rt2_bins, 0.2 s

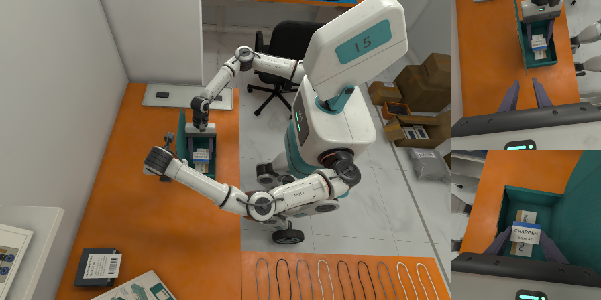R 526 5 799, -1 41 -91, 100 1 -1, 74. L 609 191 978, 0 -33 -94, -100 0 0, 36. Base. Camera 461 603 1793, -4 -54 -84, -100 -1 5

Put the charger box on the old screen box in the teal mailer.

0 128 129 122 128 127 128 84 128 128 128 128 128 128 183 128 128 128
